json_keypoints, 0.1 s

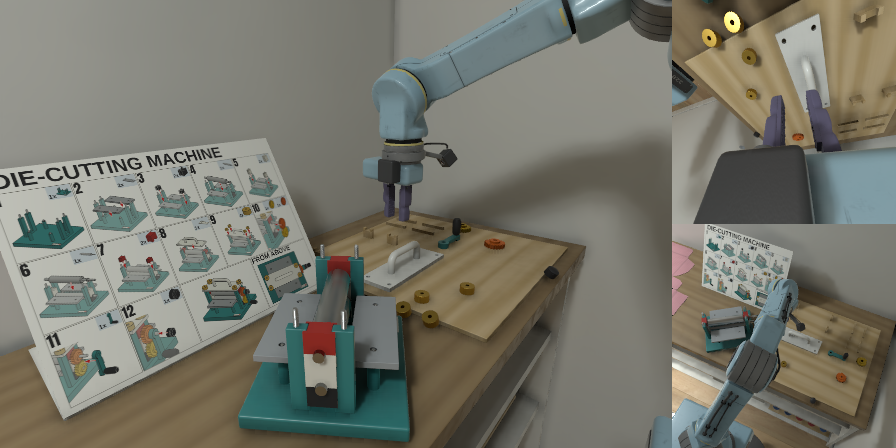R 558 -71 146, 0 0 -100, 98 -18 0, 23. Base. Camera 227 464 336, 64 -70 -32, -75 -66 -3
{"arm": {"points": [557.3, -70.2, 265.7, 536.8, -66.8, 145.6, 578.8, -74.5, 145.8]}, "base": [0.0, 0.0, 0.000]}

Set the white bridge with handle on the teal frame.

{"arm": {"points": [571.3, -114.4, 246.7, 550.5, -113.3, 126.6, 593.1, -116.1, 126.8]}, "base": [0.0, 0.2, 0.000]}
